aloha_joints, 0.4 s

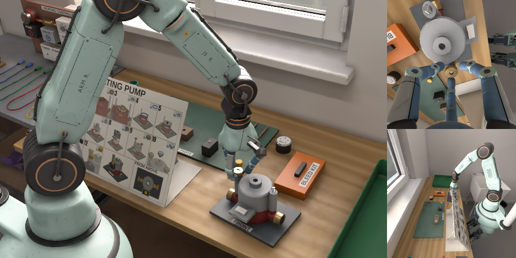R joints 35 19 120 8 35 -169, 329 -234 134, 0 1 -100, -61 79 0, 33, tips 0 -24 147, 21 12 147, -22 12 147. Torso joints 280. Base. Camera -443 -704 936, 63 50 -59, 57 -82 -7
[0.603, 0.334, 2.088, 0.139, 0.616, -2.943, 0.23, 0.000, -0.024, 0.147, 0.021, 0.012, 0.147, -0.022, 0.012, 0.147, 0.280, 0.000, 0.000, 0.000]

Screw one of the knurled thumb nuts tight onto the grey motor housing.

[0.601, 0.335, 2.087, 0.139, 0.616, -2.931, 0.15, 0.000, -0.018, 0.147, 0.017, 0.010, 0.147, -0.016, 0.009, 0.147, 0.280, 0.000, 0.000, 0.000]
